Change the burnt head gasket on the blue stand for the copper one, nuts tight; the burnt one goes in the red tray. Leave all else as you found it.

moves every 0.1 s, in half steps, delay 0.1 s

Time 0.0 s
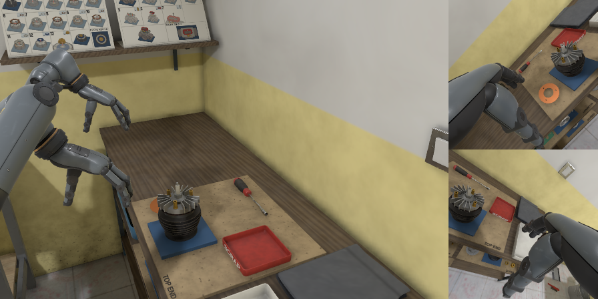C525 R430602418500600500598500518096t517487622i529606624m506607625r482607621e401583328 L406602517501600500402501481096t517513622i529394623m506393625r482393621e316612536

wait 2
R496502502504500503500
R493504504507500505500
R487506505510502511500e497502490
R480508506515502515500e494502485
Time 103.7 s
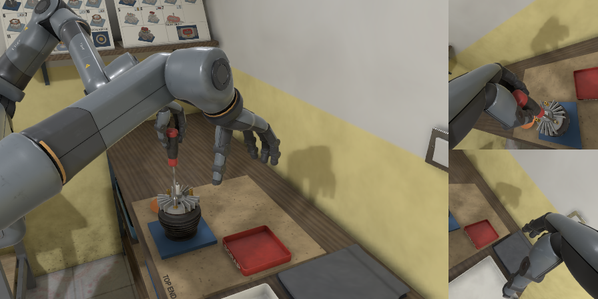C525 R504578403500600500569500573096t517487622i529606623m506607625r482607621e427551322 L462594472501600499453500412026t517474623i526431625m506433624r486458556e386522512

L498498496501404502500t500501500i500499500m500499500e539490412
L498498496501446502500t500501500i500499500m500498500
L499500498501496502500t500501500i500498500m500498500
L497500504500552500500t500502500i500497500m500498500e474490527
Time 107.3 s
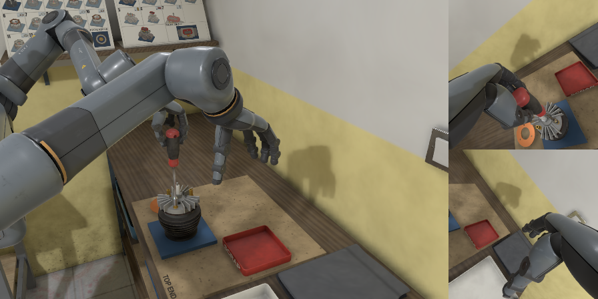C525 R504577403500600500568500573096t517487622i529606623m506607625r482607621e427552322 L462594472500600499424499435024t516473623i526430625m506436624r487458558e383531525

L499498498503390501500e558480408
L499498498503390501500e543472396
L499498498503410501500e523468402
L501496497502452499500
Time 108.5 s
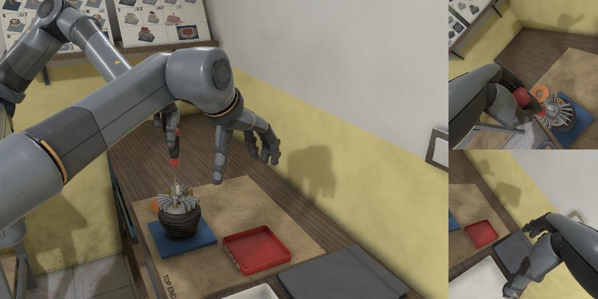C525 R504578403500600500568500573096t517487622i529606623m506607625r482607621e427551322 L462594472500600500514500401024t516474623i526430625m506436623r486457556e394521497

L497498504499610498500t500501500i500498500m500498500
L499498503497614499500t500502500i500498500m500497500
L500500500498614501500t500505500i500495500m500493500r500500501
L500502500500616500500t500506500m500492501r500501505
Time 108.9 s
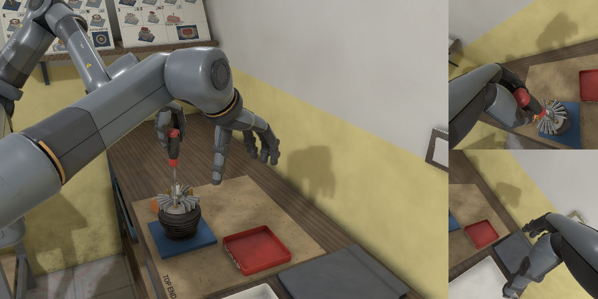C525 R504577403500600500568500573096t517487622i529606623m506607625r482607621e427551322 L462593472500600500442500418029t516476623i526427625m506433624r487458557e383520512

L500502500499616498500i500498500r500501505e437544590
L498502501497614499500t501502500i500501500r500501506
L498500501498604501500r500500505
L501500502498594501500e477536537
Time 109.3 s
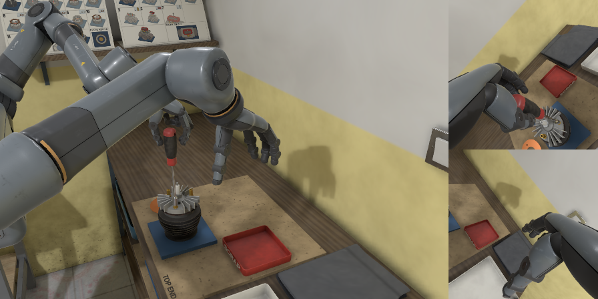C525 R504577403500600500568500573096t517487622i529606623m506607625r482607621e427551322 L462593471500600501400500491040t516481623i526424625m506426624r487459563e371528531

L503500501498590501500r500500502e494544532
L504502498498590501500e519576540
L502502499498594501500t500498500i500502500m500502500e542606541
L501502502498602501500t500492500i499508500m500508500e562612524
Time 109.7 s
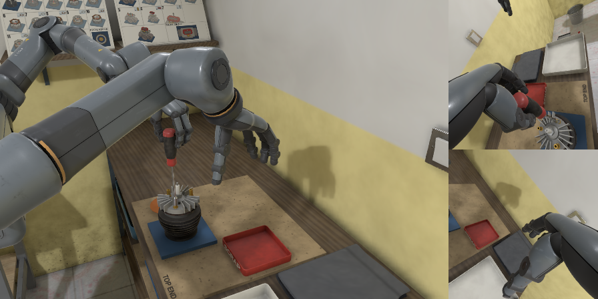C525 R504578403500600500568500573096t517487622i529606623m506607625r482607621e427551322 L462593471500600501418500557040t517482623i526425625m506425625r487460566e370540539

L500502504498604501500t500498500i500503500m500502500
L498500501498572501500t500494499i500503499m500502499r500500499
L500498496499522503500t500498500i500504500m500504500r500500501
L498500496501464502500t500497500
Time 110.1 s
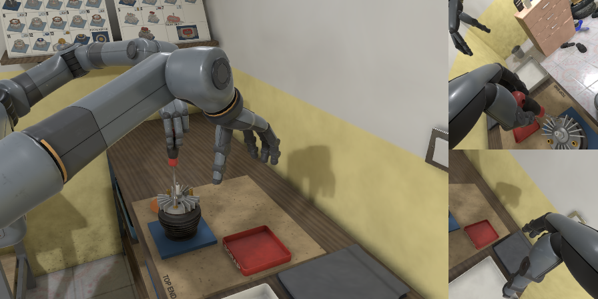C525 R504578404500600500569500573096t517487622i529606623m506607625r482607621e427551322 L462594472501600500471501596031t517477623i526430624m506430624r487460566e381557541

L496500500503418501500t500502500i500499500m500501500r500500501
L495500503500400500500t501494499i500500499m500500499r500500499
L498500501499400498500t501488498i500503499m500503499r500500497e457450500
L501500497500400500500t502484497i499507499m500506498
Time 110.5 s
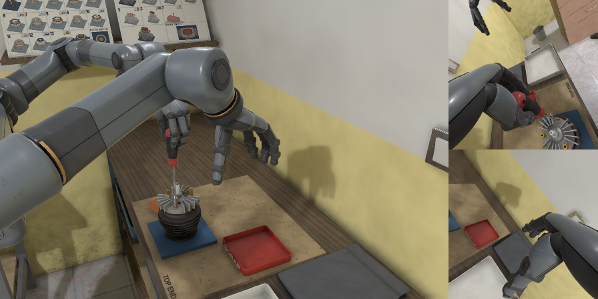C525 R504577403500600500568500573096t517487622i529606623m506607625r482607621e427551322 L462594472500600501430499572029t517477623i526431624m506432624r487460567e374552543

L502500495500400500500r500500497
L501500497500398500500t501486497i499510498m500508498r500500497
L500500500502392499500r500500497e542462460
L500500500502386499500r500500497
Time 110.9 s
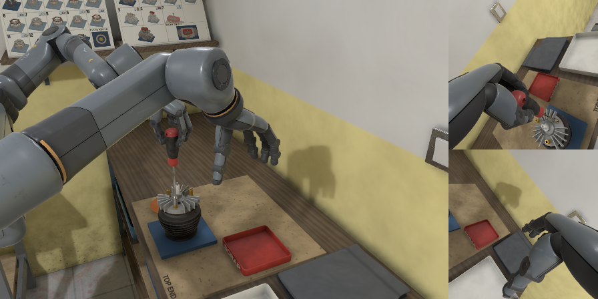C525 R504578403500600500568500573096t517487622i529606623m506607625r482607621e427551322 L462593472499600499400499506025t517474623i525431625m506432624r487460563e373543539

L500500500502382499500t502485496i499508498r500500497
L502500499502382499500e570454414
L502500499503384501500r500499497
L500500500504384503500t502489498i500506499m500505499r500500499e561464400
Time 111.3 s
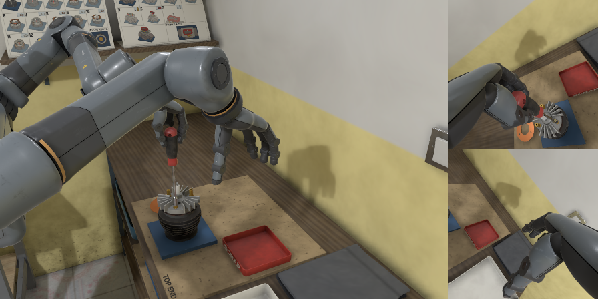C525 R504578403500600500569500573096t517487622i529606623m506607625r482607621e427551322 L462593472501600498430499428025t516474623i525432625m506433625r487460559e386535525

L497500499504384503500t500497500i500502500m500502500r500500501e541446381
L497500499503394501500t500501500i500499500m500499500e520436370
L499500498502438499500t500501500i500499500e504456412
L499498498500490500500t500501500i500498500m500498500e491478466
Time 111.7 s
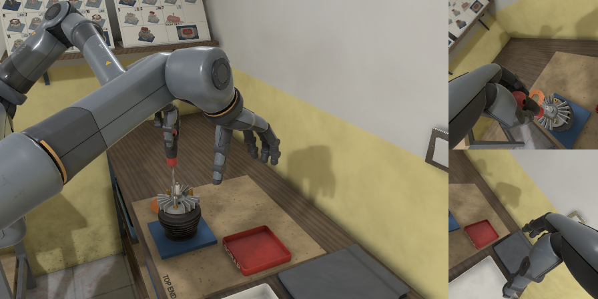C525 R504578403500600500568500573096t517487622i529606623m506607625r482607621e427551322 L462594472500600500507500400027t516476624i525432625m506432625r487459559e395524502

L499500503498550501500t500502500i500497500m500497500e473484521
L499500507500592500500t500506500i501494500m500493500r500500502
L496500505500612500500t501505500r500501504e449504588
L496500502500616500500i500497500m500497500r500501505
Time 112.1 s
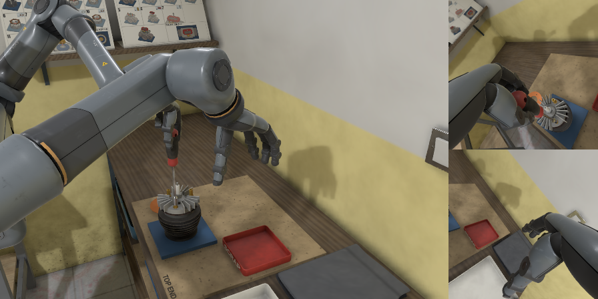C525 R504578403500600500568500573096t517487622i529606623m506607625r482607621e427551322 L462593472500600500480500402034t516478624i526428625m506428625r487459560e389520503

L499500498500616500500r500500504
L501500497500618500500r500500503e433534592
L502500499498618501500
L498500501497614499500r500500501e442546571
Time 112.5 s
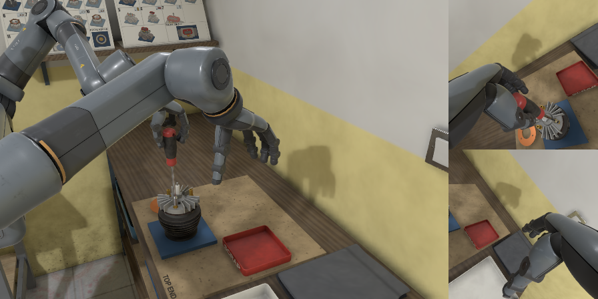C525 R504578403500600500568500573096t517487622i529606623m506607625r482607621e427551322 L462594472500600501412500452040t517482624i526425625m506425625r487460565e377525524

L499498503497604499500
L501498502499594498500
L502498499499590498500
L502500499498590501500e518566534
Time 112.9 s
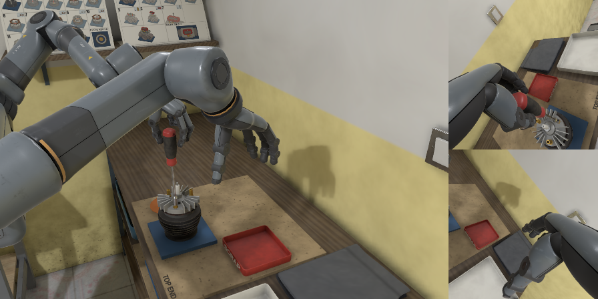C525 R504577403500600500568500573096t517487622i529606623m506607625r482607621e427551322 L461593472500600501404500528040t517482624i526425625m506425625r487460566e368534536

L502500499498592501500t500497500i500503500m500503500e541596535
L501502502498600501500t500492500i499509500m500508500e561608522
L500500504498604501500t500498500i500502500m500501500
L500500500498570501500t500493499i500504499m500503499r500500499
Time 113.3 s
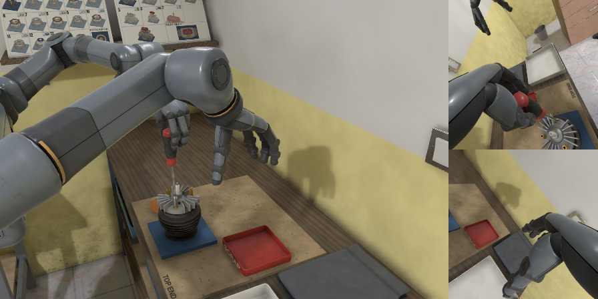C525 R504577403500600500569500573096t517487622i529606623m506607625r482607621e427551322 L462593472500600501444500583034t517479624i526428625m506428625r487460566e376552542

L500500496500522500500t500497500i500505500m500505500r500500501
L498498496501464502500t500496500m500505500r500500501
L496498502501418502500t500502500i500499500m500505500
L496500505502400499500t501494499i500501499m500501499r500500499
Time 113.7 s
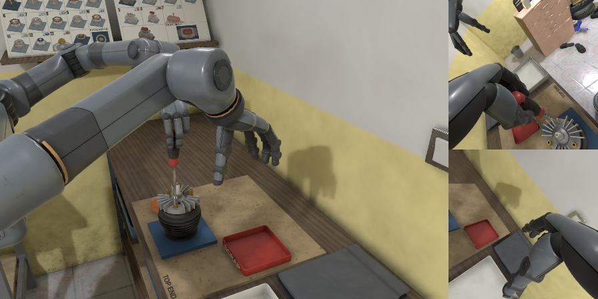C525 R504578403500600500569500573096t517487622i529606623m506607625r482607621e427551322 L462594471500600500461500592026t517476624i525433625m506433625r487460567e380556541

L496500502501400497500t501488497i500505498m500503498r500500497
L501500497499402498500t502482496i499508498m500505498e477456490
L503498496500400500500t502485496m500506498r500500497
L503498496500398500500t502485496i499509498m500507498r500500497
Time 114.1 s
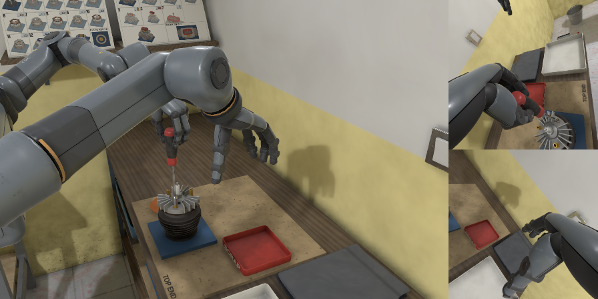C525 R503577403500600500568500573096t517487622i529606623m506607625r482607621e427551322 L461594472500600500409500542024t516473623i525433624m506433624r487460565e371547542

L501498497502392499500r500500497
L500498500502386499500r500500497e560458446
L501498502502384499500r500500497
L502498499502384499500e569452416
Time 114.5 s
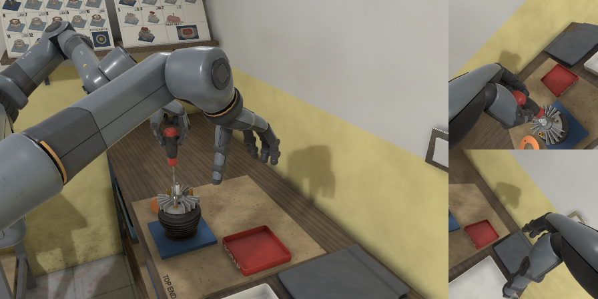C525 R504577403500600500568500573096t517487622i529606623m506607625r482607621e427552322 L461594472500600499407499464023t517473623i525433625m506434624r487460561e379539534

L501498497503384501500r500499498
L499498498504382503500e561466400
L497500499502384504500e539446380
L497498499503394501500r500499499e519438373
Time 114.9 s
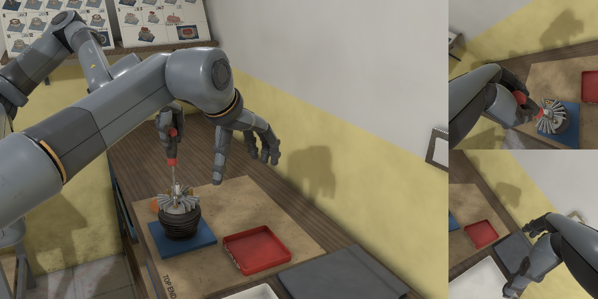C525 R504578403500600500569500573096t517487622i529606623m506607625r482607621e427551322 L462594472500600499467499406023t516473623i525433625m506434624r487459558e393531515

L499496498502436499500e508462417
L499496498500478500500
Lt502488497i499508498m500505498r500499499
Lt502490498i499506499m500504499
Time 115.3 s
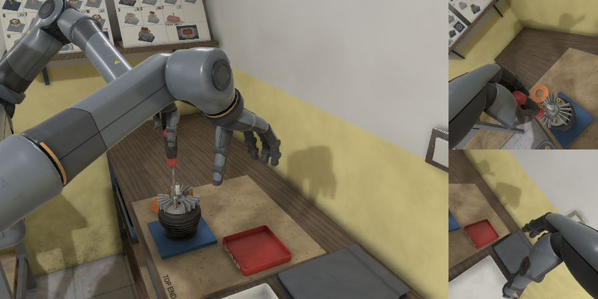C525 R504578403500600500569500573096t517487622i529606623m506607625r482607621e427551322 L462593471500600500517500401023t516473623i525433625m506434624r487458557e395523498

hold
Lt501490498
Lt501495499i500503499m500502499
L499500498500502500500t500500499i500500499m500500499e495492491
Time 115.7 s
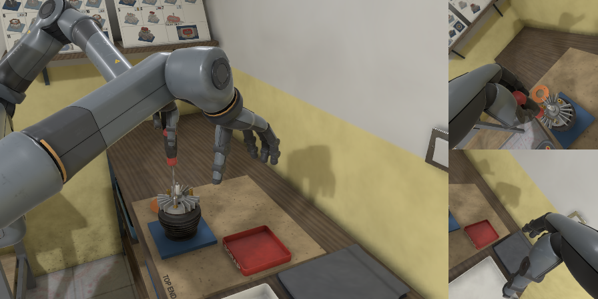C525 R504577403500600500568500573096t517487622i529606623m506607625r482607621e427551322 L462593472500600500517500401024t517473624i525433625m506434625r486457557e395523498

L500500500500532500500t500501500i500499500m500499500e476476497
L498498501500578500500t500501500i500498500m500498500
L496498502500608500500t500502500i500498500m500497500
L496500502500618500500t500503500i500497500m500496500
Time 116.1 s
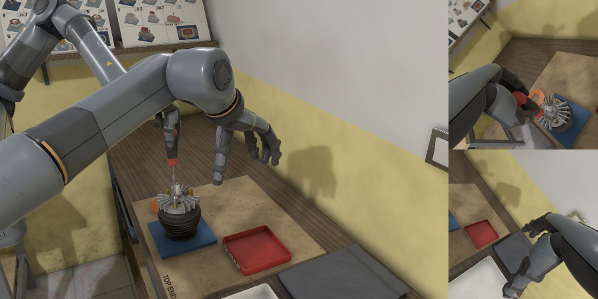C525 R504578403500600500568500573096t517487622i529606623m506607625r482607621e427551322 L462593472500600500489500401027t517476624i526431625m506432624r486457557e390519500

L499500503497620499500t500507500i501494500m500493500r500502504
L501500502498620501500r500502506
L500500500500618500500t500503500m500497500r500502507e433542592
L500502500497616499500r500501506
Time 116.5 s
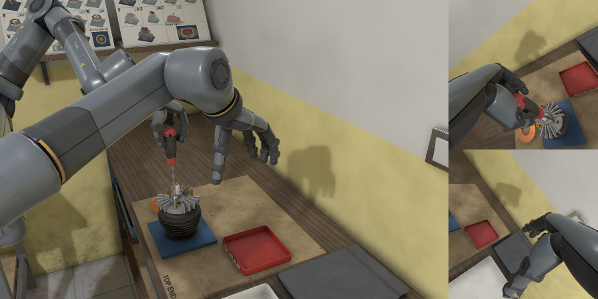C525 R504577403500600500568500573096t517487622i529606623m506607625r482607621e427551322 L462593472499600500416500446039t517481624i526426625m506425624r487459560e378523521

L500500500497610499500e453544561
L499500503497600499500r500500502
L501500502497592499500
L502500499498590501500r500500501e517568536
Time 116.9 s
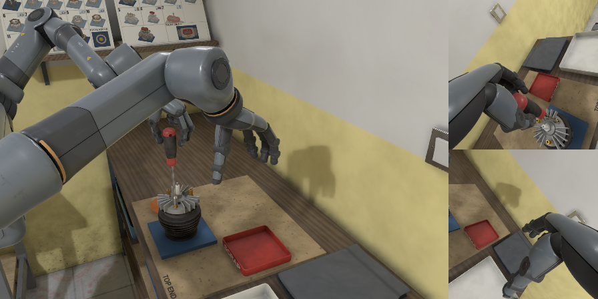C525 R504577403500600500568500573096t517487622i529606623m506607625r482607621e427551322 L461593472500600501403500524041t517482624i526425625m506425624r487460566e368532535

L504500498498590501500e539600540
L503502501498594501500e558612528
L502500504498606501500
L499500503498616501500t500496500i500504500m500504500
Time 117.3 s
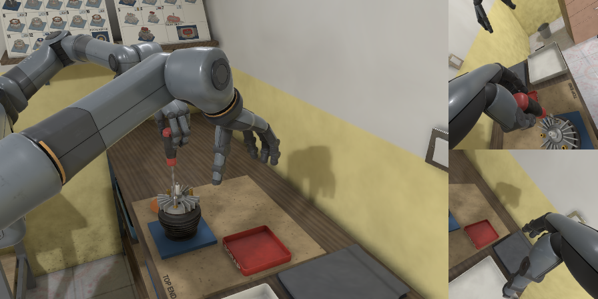C525 R504578403500600500569500573096t517487622i529606623m506607625r482607621e427551322 L462593471500600501440500580041t517482624i526425625m506425624r487460567e375550542

L498500496500620500500t500490500i499509500m500509500
L500500496501606502500t500498500i500501500m500501500
L500500496499560503500t500494499i500503499m500502499r500500499
L499500498501504502500t501489497i500505498m500504498r500500497
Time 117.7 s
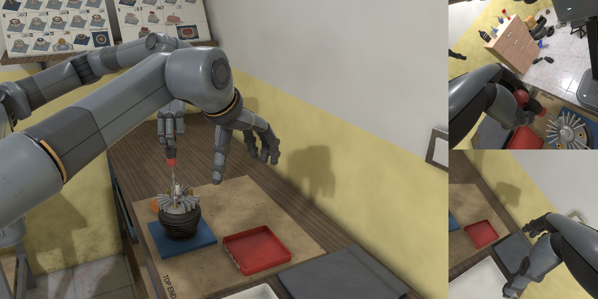C525 R504578403500600500569500573096t517487622i529606623m506607625r482607621e427551322 L462593472501600500519500598030t517477624i526429625m506430624r487460567e393562534

L497500504503444501500t501484496i499508498m500507498e457482530
L496500505503402501500t501487497r500500497
L495498503500386500500t502490498i499508499r500500497e411456545
L497498499499386498500t503489498i499509499r500500497
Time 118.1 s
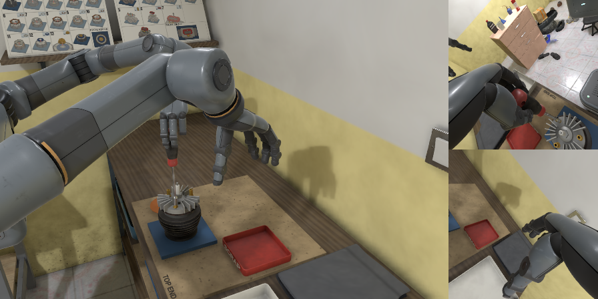C525 R504578403500600500568500573096t517487622i529606623m506607625r482607621e427552322 L462594472500600501489499599025t516473623i526429624m506434623r487460564e386559538

L501498497499396498500r500500497e426418505
L501500497500404500500t502487497i499510498m500504499r500500497e441400482
L500500500500408500500t502486497i499511498
L499500498499408498500m500505499r500499498
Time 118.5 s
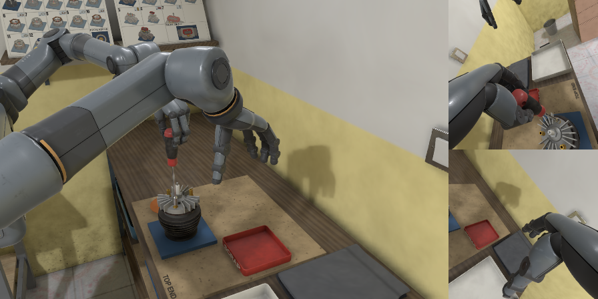C525 R504578403500600500568500573096t517487622i529606623m506607625r482607621e427551322 L462593472500600500422499563025t516473623i526430625m506434623r487460560e371543540

L498500501501406497500e504458473
L501500502502398499500
L502500499500388500500t504485496m500504499r500499499e547454444
L503500496502380499500
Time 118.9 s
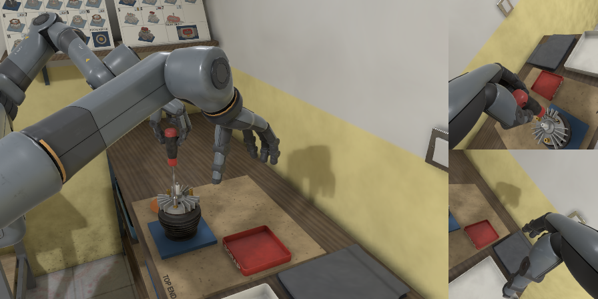C525 R504577403500600500568500573096t517487622i529606623m506607625r482607621e427551322 L461593472500600500400500497024t516473623i526430625m506435623r487459558e371534534

L501500497503380501500e570456414
L500500500503380501500r500499499
L500500500503380501500t503488497i499509498m500503499e565470396
L500500500503380501500t501495499i500504499m500501500
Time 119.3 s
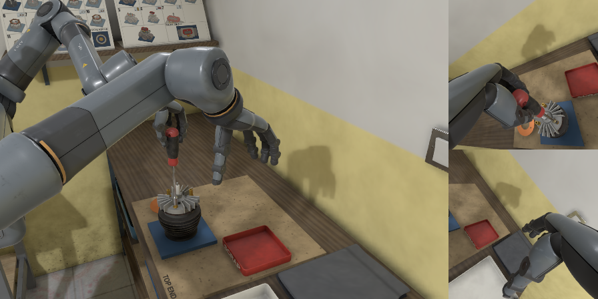C525 R504578403500600500568500573096t517487622i529606623m506607625r482607621e427551322 L462593472500600499440500420024t517473623i526430625m506435623r487458557e385525517

L497500499501382502500t500501500i500499500m500499500r500501501e553494402
L498500496501420502500t500501500i500499500
L499500498501472502500t500501500i500498500m500498500
L498500501500534500500t500502500i500498500m500497500
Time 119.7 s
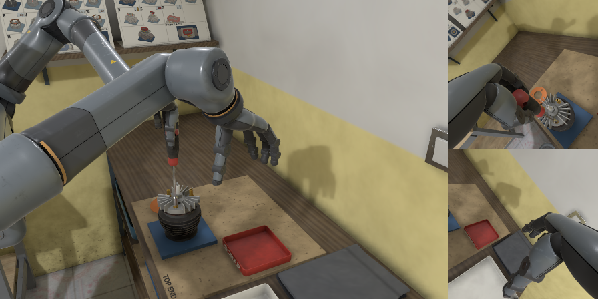C525 R504578403500600500569500573096t517487622i529606623m506607625r482607621e427552322 L462593471501600500513500401027t516475624i526429625m506434623r487458557e395523499

L497500504498586501500t500505500i500496500m500495500e458486554
L496500505498612501500t500506500i500496500m500494501r500501504
L496498502500620500500i500498500m500495501r500501505
L499500498500620500500m500496501r500501506e431518593
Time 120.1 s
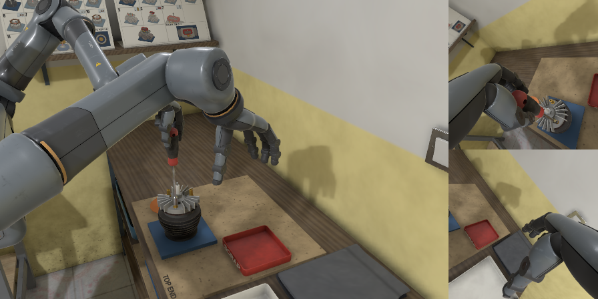C525 R504577403500600500568500573096t517487622i529606623m506607625r482607621e427551322 L462593472500600500464500407036t516479624i526425625m506429624r487459558e388522509

L502500499500620500500r500500505
L500500500498620501500r500500504e433542587
L498500501498616501500
L499500503497608499500e456542555
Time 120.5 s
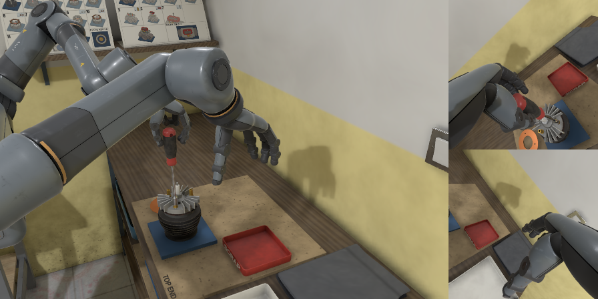C525 R504578403500600500568500573096t517487622i529606623m506607625r482607621e427551322 L462593471499600500405499470040t516481623i526424625m506425625r487460565e374528528

L501500502497600499500
L502500499497594499500e495548534
L504500498497592499500e520576537
L502500499498592501500e543602534
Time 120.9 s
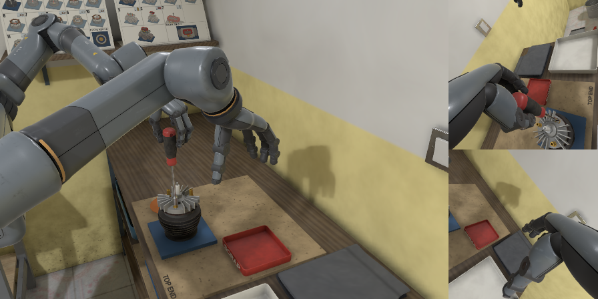C525 R504577403500600500568500573096t517487622i529606623m506607625r482607621e427551322 L461593472500600501410499544040t516482623i526425625m506425625r487460566e369537538

L501500502498600501500e562610519
L501500502498610501500
L500500500498618501500t500494500i499507500m500506500
L500498496499622503500t500489500i499511500m500511500
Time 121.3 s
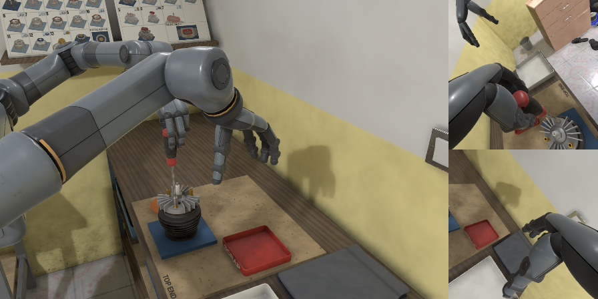C525 R504577403500600500568500573096t517487622i529606623m506607625r482607621e427551322 L462593472501600501464500593040t516482623i526425625m506425625r487460566e381557541

L500498496499594503500t501496499i500503499m500502499
L500500496499544503500t501491498i500504498m500503498r500500498
L497500499501484502500t502486497i499507498m500503498r500500497e486488507
L496498502500428500500t501486497i499509498m500505498
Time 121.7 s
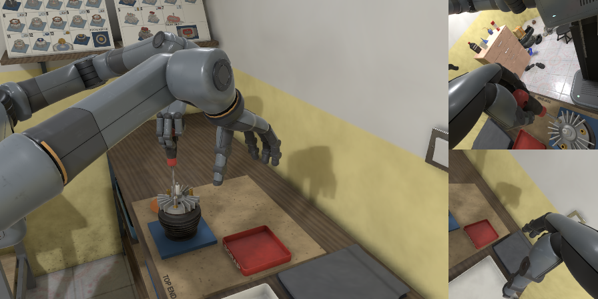C525 R504578403500600500569500573096t517487622i529606623m506607625r482607621e427551322 L462593471500600500527500596029t517476623i526429625m506431624r487460566e395564533

L496498505500394500500i499510498m500504499r500500497
L496500502500384500500t502488497i499512497m500504499r500500497
L499498498500388500500e420440524
L500498496500396500500t503487497r500500497
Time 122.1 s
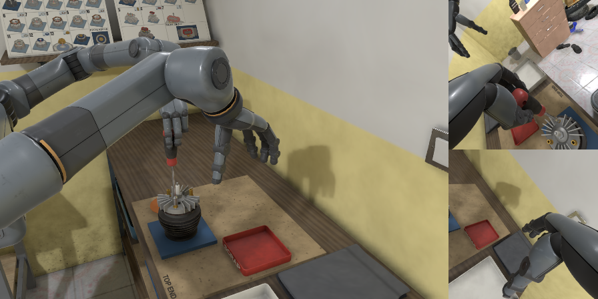C525 R504577404500600500568500573096t517487622i529606623m506607625r482607621e427551322 L462593472500600501461499592025t516473623i526429625m506435623r487460562e381558541

L501500497499402498500i499511498
L501498497499404498500
L500498500499404498500r500499498e500460482
L500500500502398499500
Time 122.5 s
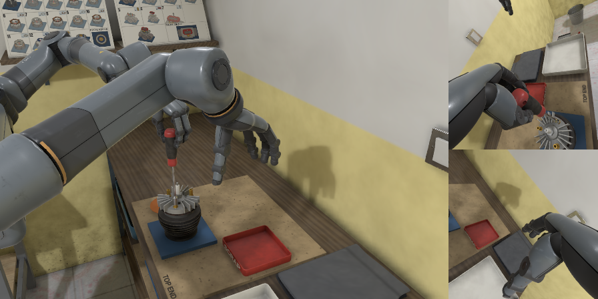C525 R504578403500600500568500573096t517487622i529606623m506607625r482607621e427552322 L462593472499600500409499541025t516474623i526430625m506435623r487460559e371547542

L499500498502388499500
L501500497502382499500r500499499e562458442
L503500496502380499500
L502498499502380499500e572454410
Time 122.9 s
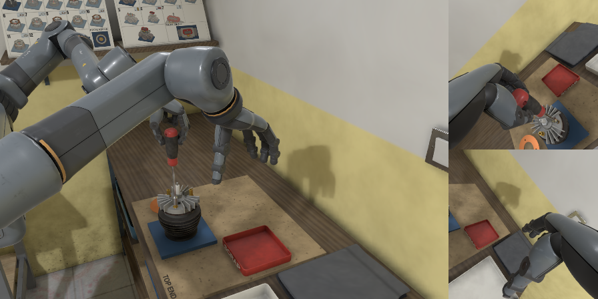C525 R504577403500600500568500573096t517487622i529606623m506607625r482607621e427551322 L461593472500600499407499462025t516474623i526430625m506435623r487458557e379538533

L500498500503378501500e569460403
L500500500503378501500e557458393
L499500498504380503500e536442370
L499498498503402501500e518444380
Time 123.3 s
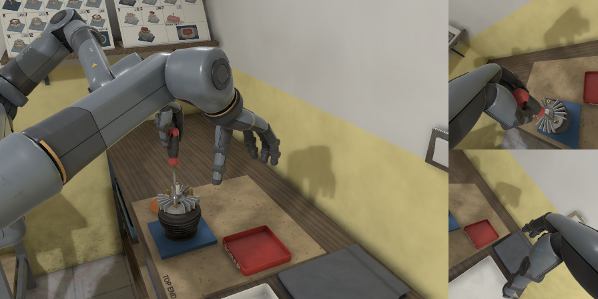C525 R504578403500600500569500573096t517487622i529606623m506607625r482607621e427551322 L462593472501600499472499404025t516474623i526430625m506436623r487458557e393530514

L498498496502448499500
hold
hold
hold
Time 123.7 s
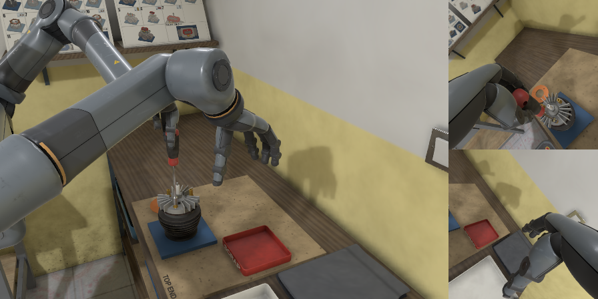C525 R504578402500600500569500573096t517487622i529606623m506607625r482607621e427551322 L462593471501600500517500401025t516474623i526430625m506436623r487458557e395523498

hold
L501498497t503489498i499509498m500502500e495492491
L501498497498510501500t501496499i500503499m500501500e486484487
L500498500498550501500t500501500i500499500m500499500e467476511
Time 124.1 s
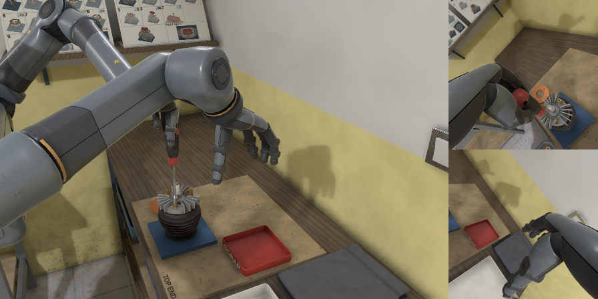C525 R504578403500600500568500573096t517487622i529606623m506607625r482607621e427551322 L462593472500600500516500401025t516474623i526430625m506436623r487458557e395522498

L499500503500594500500i500499500
L497500504500614500500t500501500i500498500m500498500
L496500502498618501500t500502500i500498500m500497500
L498500501497620499500t500506500i500496500m500494500r500500501
